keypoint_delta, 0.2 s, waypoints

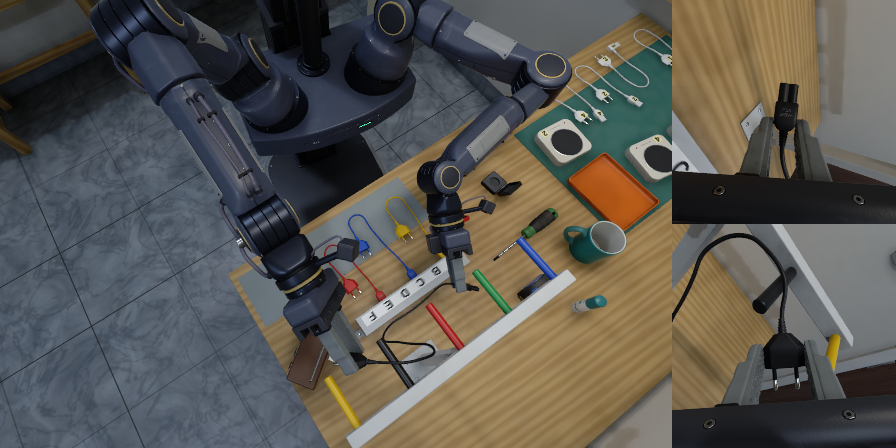R 7 597 19, 51 42 -75, -22 -78 -59, 34. L 230 802 167, 21 50 -84, 4 -86 -51, 18. Base. Camera 938, -2 94 35, 100 3 0

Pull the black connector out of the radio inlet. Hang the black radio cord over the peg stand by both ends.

R500548499493476481505531520 L488503485501517510501486492 B500500500
